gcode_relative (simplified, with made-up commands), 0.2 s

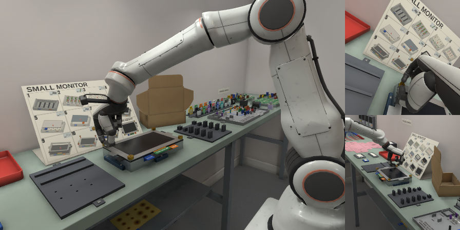R 682 184 44, 4 1 -100, 98 -17 4, 3, tips 24 49 154, 26 83 156, 9 64 89, -15 61 79, -31 60 72. Base. Camera 11 531 339, 66 -71 -25, -73 -68 -2

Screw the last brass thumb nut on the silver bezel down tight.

G91 G1 X0.7 Y0.3 Z0.5 A-0.5 B-0.4 C-3.9 S0.0
